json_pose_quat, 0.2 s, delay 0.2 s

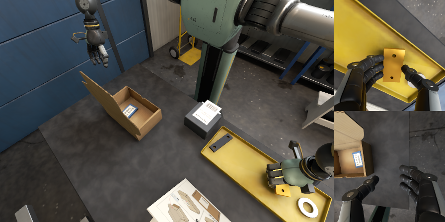R 590 -249 178, 25 17 -95, 4 -99 -17, 47, tips 0 -33 144, 23 31 146, 0 32 147, -23 31 146. L 469 617 45, 0 0 -100, -51 86 0, 39, tips 0 37 145, 23 -21 146, 0 -20 146, -23 -20 146. Base. Camera 796 423 632, -38 -42 -82, -69 72 -5
{"right": {"position": [0.590, -0.249, 0.178], "rotation": [0.086, -0.988, -0.008, -0.127], "gripper": 0.047, "thumb": [0.000, -0.033, 0.144], "index": [0.023, 0.031, 0.146], "middle": [0.000, 0.032, 0.147], "ring": [-0.023, 0.031, 0.146]}, "left": {"position": [0.469, 0.617, 0.045], "rotation": [0.001, -0.266, 0.964, 0.000], "gripper": 0.039, "thumb": [0.000, 0.037, 0.145], "index": [0.023, -0.021, 0.146], "middle": [0.000, -0.020, 0.146], "ring": [-0.023, -0.020, 0.146]}, "base": [0.000, 0.000, 0.000]}

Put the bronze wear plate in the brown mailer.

{"right": {"position": [0.588, -0.250, 0.179], "index": [0.023, 0.032, 0.146], "middle": [0.000, 0.032, 0.146]}, "left": {"position": [0.498, 0.529, 0.092], "rotation": [0.034, -0.219, 0.975, -0.006], "gripper": 0.025, "thumb": [0.000, 0.018, 0.141], "index": [0.023, -0.010, 0.143], "middle": [0.000, -0.009, 0.143], "ring": [-0.023, -0.010, 0.143]}}
